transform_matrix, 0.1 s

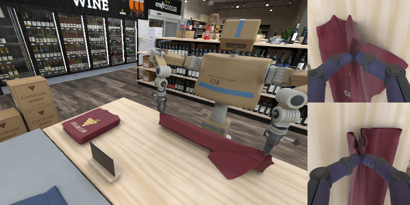R 350 -316 950, -13 0 -99, -99 0 13, 0, tips 0 -5 146, 0 11 146. L 351 306 950, -13 0 -99, 99 -1 -13, 0, tips 0 2 145, 0 -15 146. Base. Camera 1120 186 1469, -72 -54 -44, -61 79 3
right matrix: -0.004 -0.991 -0.135 0.350 -1.000 0.003 0.004 -0.316 -0.003 0.135 -0.991 0.950; gripper: 0.000; thumb: 0.000 -0.005 0.146; index: 0.000 0.011 0.146
left matrix: 0.006 0.991 -0.130 0.351 1.000 -0.006 0.004 0.306 0.003 -0.131 -0.991 0.950; gripper: 0.000; thumb: 0.000 0.002 0.145; index: 0.000 -0.015 0.146
base: 0.000 0.000 0.000

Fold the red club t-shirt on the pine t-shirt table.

right matrix: -0.003 -0.986 -0.170 0.331 -1.000 0.003 0.002 -0.316 -0.001 0.170 -0.986 0.967; thumb: 0.000 0.024 0.127; index: 0.000 -0.030 0.119
left matrix: 0.006 0.986 -0.168 0.333 1.000 -0.006 0.005 0.306 0.004 -0.168 -0.986 0.967; thumb: 0.000 -0.024 0.126; index: 0.000 0.026 0.120
